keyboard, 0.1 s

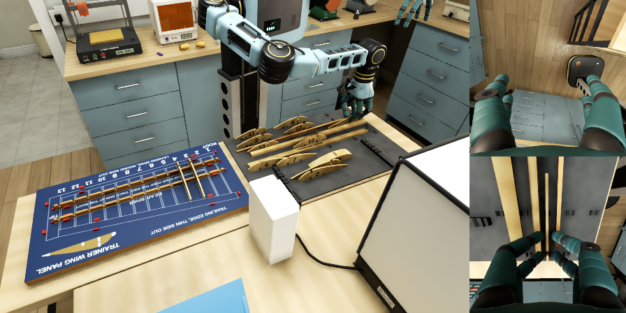R 395 580 870, 0 100 0, -38 0 92, 11, tips 19 -14 131, 19 14 131, -19 14 131, -19 -14 131. L 670 372 1198, 0 100 0, -83 0 -55, 112, tips 19 66 131, 19 -66 131, -19 -66 131, -19 66 131. Base. Camera 1482, -2 66 75, 100 3 0

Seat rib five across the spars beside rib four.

-
